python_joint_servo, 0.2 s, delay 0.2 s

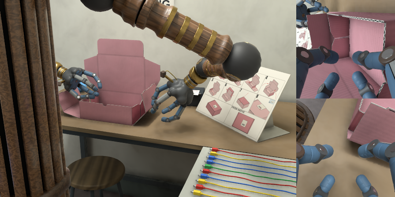R joints 80 65 -111 103 104 -62 38, 538 -262 86, -4 69 -73, 91 -27 -31, 64, tips 0 -42 179, 42 0 179, 0 42 179, -42 0 179. L joints 68 47 -100 92 114 -61 -40, 610 95 118, 0 -92 -40, -69 29 -66, 40, tips 0 29 179, 30 0 179, 0 -30 179, -28 3 178. Torso joints 431. Base. Camera -822 -729 626, 89 34 -32, 35 -94 -1
right.servo_j([1.397, 1.133, -1.937, 1.790, 1.813, -1.082, 0.656])
right.gripper.move(0.064)
right.move_thumb(0.000, -0.042, 0.179)
right.move_index(0.042, 0.000, 0.179)
right.move_middle(0.000, 0.042, 0.179)
right.move_ring(-0.042, 0.000, 0.179)
left.servo_j([1.195, 0.828, -1.738, 1.601, 1.982, -1.060, -0.698])
left.gripper.move(0.040)
left.move_thumb(0.000, 0.029, 0.179)
left.move_index(0.030, 0.000, 0.179)
left.move_middle(0.000, -0.030, 0.179)
left.move_ring(-0.028, 0.003, 0.178)
torso.move(0.431)
base.move(0.000, 0.000, 0.000)

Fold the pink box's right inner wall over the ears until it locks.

right.servo_j([1.167, 1.077, -1.804, 1.494, 1.977, -1.089, 0.860])
right.move_ring(-0.043, 0.000, 0.179)
left.servo_j([1.196, 0.807, -1.735, 1.574, 1.998, -1.073, -0.731])
left.gripper.move(0.045)
left.move_thumb(0.000, 0.035, 0.181)
left.move_middle(0.000, -0.029, 0.179)
left.move_ring(-0.037, 0.005, 0.181)
